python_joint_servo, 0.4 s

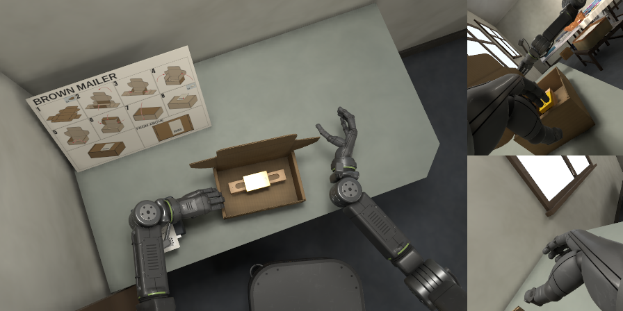R joints 16 0 -37 75 109 42 -12, 619 -14 914, 84 52 -17, 53 -85 1, 61, tips 12 2 105, 17 76 105, 4 76 105, -10 77 102, -23 77 91. L joints 6 47 -9 73 112 -80 -99, 417 322 846, 8 -42 -91, -18 89 -42, 44, tips 13 -11 105, 18 -68 106, 3 -68 106, -11 -69 102, -23 -70 91. Torso joints 799. Base. Camera 321 278 2092, 18 -2 -98, -8 -100 1
right.servo_j([0.287, -0.006, -0.648, 1.304, 1.901, 0.727, -0.208])
right.gripper.move(0.061)
right.move_thumb(0.012, 0.002, 0.105)
right.move_index(0.017, 0.076, 0.105)
right.move_middle(0.004, 0.076, 0.105)
right.move_ring(-0.010, 0.077, 0.102)
right.move_little(-0.023, 0.077, 0.091)
left.servo_j([0.097, 0.818, -0.165, 1.279, 1.957, -1.389, -1.724])
left.gripper.move(0.044)
left.move_thumb(0.013, -0.011, 0.105)
left.move_index(0.018, -0.068, 0.106)
left.move_middle(0.003, -0.068, 0.106)
left.move_ring(-0.011, -0.069, 0.102)
left.move_little(-0.023, -0.070, 0.091)
torso.move(0.799)
base.move(0.000, 0.000, 0.000)

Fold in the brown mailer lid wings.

right.servo_j([0.295, -0.013, -0.654, 1.287, 1.906, 0.742, -0.202])
right.move_index(0.017, 0.077, 0.105)
right.move_ring(-0.010, 0.076, 0.102)
left.servo_j([0.098, 0.818, -0.165, 1.277, 1.957, -1.390, -1.725])
left.move_thumb(0.012, -0.011, 0.105)
left.move_index(0.018, -0.067, 0.106)
left.move_middle(0.003, -0.067, 0.106)
